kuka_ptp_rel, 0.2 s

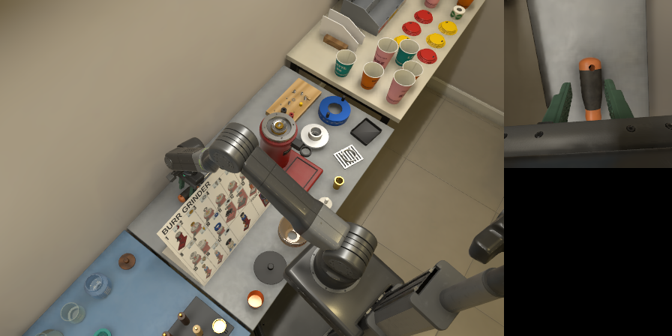R joints -14 70 63 21 48 -98, 652 148 55, -4 27 -96, 99 13 0, 41. Torso joints 532. Base. Camera 37 448 1450, 32 -35 -88, -69 -73 3

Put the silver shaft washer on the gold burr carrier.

PTP_REL {A1 0.31, A2 -3.53, A3 1.01, A4 -0.79, A5 2.44, A6 0.90}
